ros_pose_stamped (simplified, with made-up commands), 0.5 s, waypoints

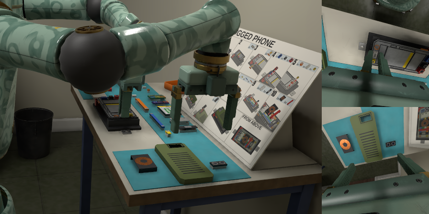R 529 -386 110, 1 0 -100, 100 1 1, 110. L 438 -118 43, -1 0 -100, -2 100 0, 15. Base. Camera 167 -1055 403, 35 88 -33, 94 -34 10
right_pose: {position: {x: 0.5289, y: -0.3856, z: 0.1100}, orientation: {x: 0.705, y: 0.709, z: 0.001, w: 0.003}}
right_gripper: {position: 0.1100}
left_pose: {position: {x: 0.4375, y: -0.1183, z: 0.0427}, orientation: {x: 0.010, y: -1.000, z: 0.000, w: 0.005}}
left_gripper: {position: 0.0150}
base: {forward: 0.0000, left: 0.0000, turn_left: 0.000}

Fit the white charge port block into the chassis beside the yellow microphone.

right_pose: {position: {x: 0.5287, y: -0.3858, z: 0.1103}, orientation: {x: 0.705, y: 0.709, z: 0.001, w: 0.003}}
left_pose: {position: {x: 0.4405, y: -0.1130, z: 0.0565}, orientation: {x: 0.010, y: -1.000, z: 0.001, w: 0.006}}
left_gripper: {position: 0.0147}
